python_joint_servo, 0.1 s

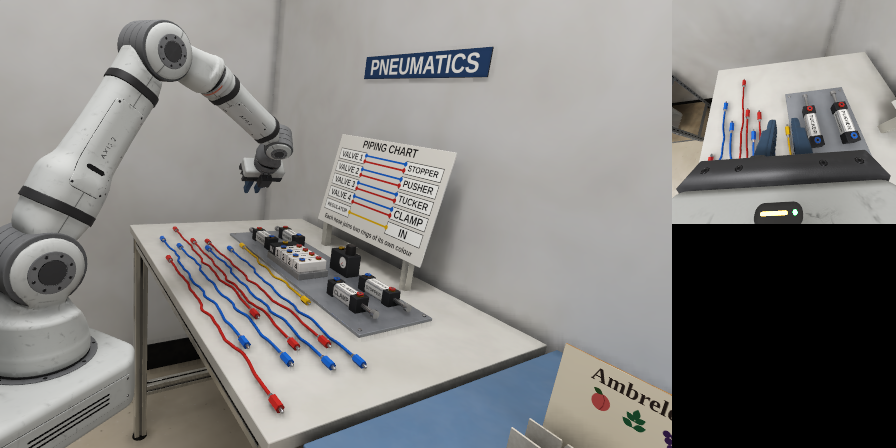R joints 10 25 95 58 52 81, 693 38 1020, 44 60 -66, 81 -59 1, 20. Torso joints 402. Base. Camera -343 -658 1240, 90 37 -24, 40 -91 11
arm.servo_j([0.179, 0.436, 1.653, 1.018, 0.909, 1.411])
arm.gripper.move(0.020)
torso.move(0.402)
base.move(0.000, 0.000, 0.000)

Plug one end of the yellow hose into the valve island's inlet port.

arm.servo_j([0.180, 0.430, 1.645, 1.008, 0.917, 1.426])
torso.move(0.377)
